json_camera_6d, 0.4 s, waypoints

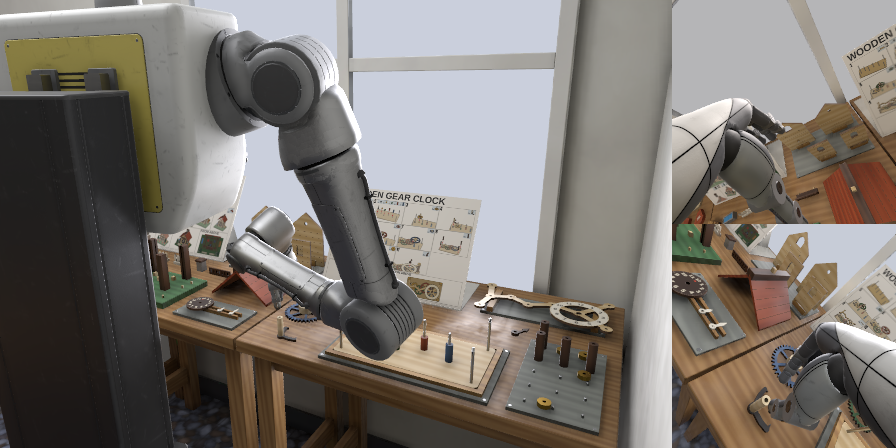R -134 176 1213, 2 96 29, 8 -29 95, 12, tips 15 31 134, 16 71 136, 7 46 80, -11 44 72. L -282 -168 1397, 2 96 29, -33 28 -90, 104, tips 9 10 133, 25 -112 135, 6 -113 135, -11 -113 131. Base. Camera 607, -2 -96 -29
{"right": {"position": [-0.134, 0.176, 1.213], "rotation": [-0.997, -0.005, 0.078, 0.076, -0.292, 0.953], "gripper": 0.012, "thumb": [0.015, 0.031, 0.134], "index": [0.016, 0.071, 0.136], "middle": [0.007, 0.046, 0.080], "ring": [-0.011, 0.044, 0.072]}, "left": {"position": [-0.282, -0.168, 1.397], "rotation": [0.944, 0.078, -0.321, -0.329, 0.277, -0.903], "gripper": 0.104, "thumb": [0.009, 0.010, 0.133], "index": [0.025, -0.112, 0.135], "middle": [0.006, -0.113, 0.135], "ring": [-0.011, -0.113, 0.131]}, "base": [0.000, 0.000, 0.000]}

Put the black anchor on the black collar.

{"right": {"position": [-0.133, 0.220, 1.224], "rotation": [-0.997, -0.004, 0.075, 0.073, -0.288, 0.955], "gripper": 0.011, "thumb": [0.015, 0.030, 0.134], "index": [0.016, 0.070, 0.136], "middle": [0.007, 0.047, 0.080], "ring": [-0.011, 0.044, 0.072]}, "left": {"position": [-0.282, -0.168, 1.397], "rotation": [0.944, 0.078, -0.320, -0.329, 0.277, -0.903], "gripper": 0.104, "thumb": [0.009, 0.010, 0.133], "index": [0.025, -0.112, 0.135], "middle": [0.006, -0.113, 0.135], "ring": [-0.011, -0.113, 0.131]}, "base": [0.000, 0.000, 0.000]}
